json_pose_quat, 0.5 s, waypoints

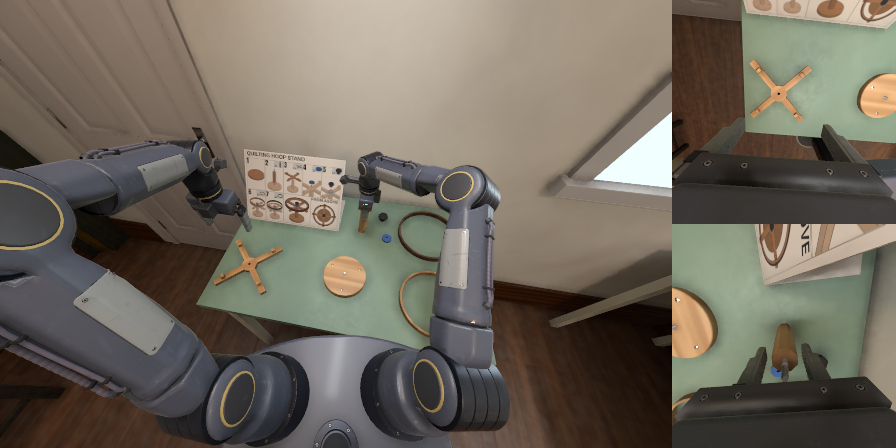R 614 -126 113, 0 0 -100, 97 -23 0, 49. L 452 296 262, 0 0 -100, -21 -98 0, 110. Base. Camera 49 -1 765, 62 -2 -79, -2 -100 0
{"right": {"position": [0.614, -0.126, 0.113], "rotation": [0.000, -0.783, -0.622, 0.000], "gripper": 0.049}, "left": {"position": [0.452, 0.296, 0.262], "rotation": [0.002, 0.995, -0.104, 0.000], "gripper": 0.110}, "base": [0.000, 0.000, 0.000]}

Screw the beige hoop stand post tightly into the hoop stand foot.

{"right": {"position": [0.614, -0.126, 0.111], "rotation": [0.000, -0.784, -0.621, 0.001], "gripper": 0.009}}
